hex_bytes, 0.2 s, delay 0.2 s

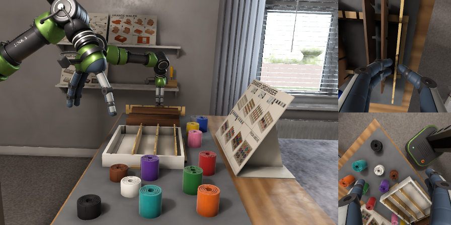R -193 172 739, 0 100 0, -82 0 57, 126, tips 0 -75 146, 12 74 147, -12 74 147. L -38 330 1549, 0 100 -5, 1 5 100, 11, tips 0 15 145, 12 -13 147, -12 -13 147. Base. Camera 415, 1 24 97, 100 -4 0

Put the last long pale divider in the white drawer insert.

8008008008008008000008008008008008008008008008007F9805836800800800EA4800800800800800800800800800800800800
